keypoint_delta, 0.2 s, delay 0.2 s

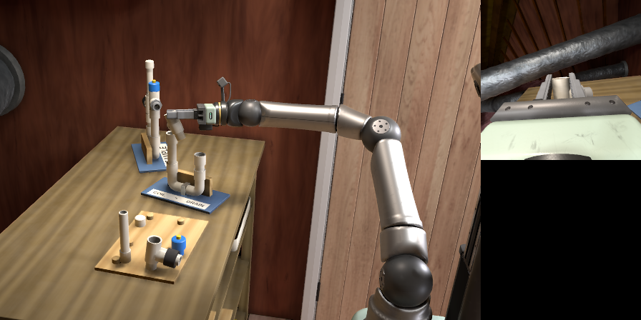R -170 502 1434, -99 2 -11, -11 23 97, 33. Base. Camera 783, 2 40 92, 100 -4 0

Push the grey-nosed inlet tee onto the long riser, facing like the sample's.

R492508559513451495512431432
